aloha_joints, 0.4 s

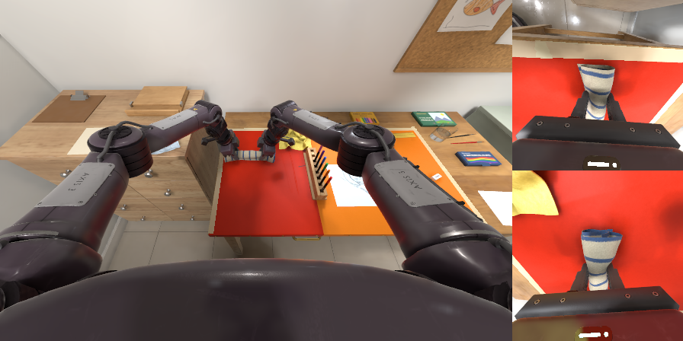R joints 76 4 -100 36 -56 9 33, 646 -25 771, 13 28 -95, -99 -1 -14, 31. L joints 75 14 -98 43 -57 8 29, 649 94 770, 13 -27 -95, 99 0 14, 32. Torso joints 711. Base. Head 0 56. Camera 128 1 1410, 56 0 -83, 0 -100 0
[1.315, 0.246, -1.707, 0.745, -0.994, 0.148, 0.512, 0.29, 1.319, 0.074, -1.748, 0.637, -0.978, 0.165, 0.584, 0.28, 0.711, 0.000, 0.000, 0.000, 0.000, 0.977]

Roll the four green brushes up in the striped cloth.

[1.312, 0.246, -1.707, 0.746, -0.990, 0.145, 0.513, 0.27, 1.315, 0.080, -1.746, 0.646, -0.975, 0.161, 0.584, 0.26, 0.711, 0.000, 0.000, 0.000, -0.003, 0.977]
